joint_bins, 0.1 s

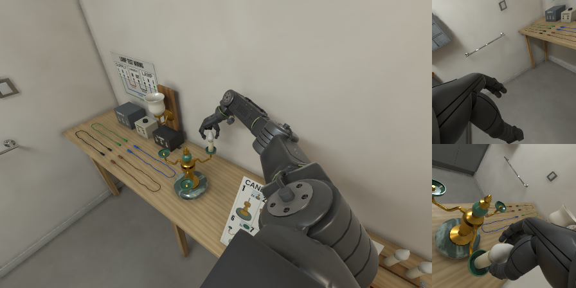R joints 43 58 -24 42 91 -73 -68, 519 -570 1066, -2 0 -100, 85 53 -2, 39, tips 12 14 104, 20 65 106, 6 65 105, -8 34 55, -18 33 50. L joints 3 96 -32 132 45 -31 71, 402 300 1098, 0 -27 -96, -100 -1 0, 65, tips 13 -1 104, 20 -78 106, 5 -78 105, -8 -34 55, -18 -33 50. Torso joints 917. Base. Head -53 41. Camera 104 -67 1595, 45 -60 -66, -79 -61 0

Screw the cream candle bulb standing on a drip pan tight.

128 128 128 128 128 128 128 119 128 129 128 128 126 128 128 126 128 128 128 128 128 128 128 128 128 128 128 128 128 128 206 128 128 128 128 128 128 128 128 128 128 128 128 128 128 128 128 128 128 128 128 128
